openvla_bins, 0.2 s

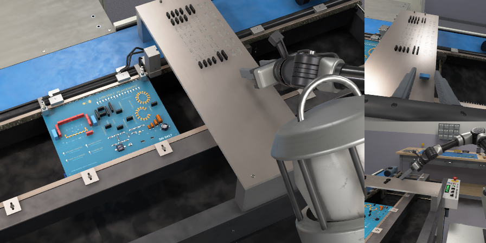R 185 -135 1566, -32 -11 94, 90 -36 26, 48. Camera 1441, -1 -60 -80

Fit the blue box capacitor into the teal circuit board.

128 128 128 128 128 128 96
